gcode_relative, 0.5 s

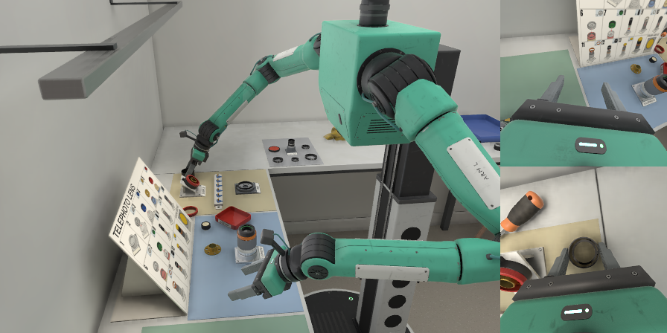R 612 -447 26, 50 0 -87, 0 -100 0, 58. L 444 375 149, 74 -35 -58, -42 -91 0, 75. Base. Camera 482 1045 776, -8 -89 -44, -100 10 -1

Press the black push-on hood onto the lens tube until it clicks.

T1 G91 G1 X0.3 Y0.3 Z19.7 A0.0 B0.1 C3.1 S45.5
